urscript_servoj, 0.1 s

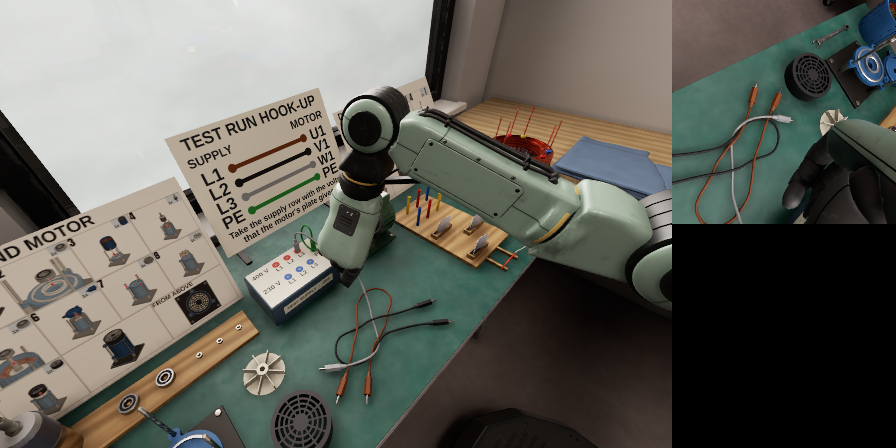R joints -20 14 96 7 -101 -86, 546 160 953, 28 -43 -86, -17 86 -49, 8, tips 22 37 128, 24 76 131, 8 53 89, -14 48 80. Torso joints 799. Camera 272 431 1362, 60 -47 -65, -66 -75 -7
servoj([-0.3471, 0.2479, 1.6835, 0.1216, -1.7573, -1.4968])
rq_move(237)
set_thumb([0.022, 0.037, 0.128])
set_index([0.024, 0.076, 0.131])
set_middle([0.008, 0.053, 0.089])
set_ring([-0.014, 0.048, 0.080])
set_torso([0.799])

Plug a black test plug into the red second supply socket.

servoj([-0.3097, 0.2697, 1.5982, 0.1899, -1.8135, -1.6199])
set_thumb([0.023, 0.036, 0.129])
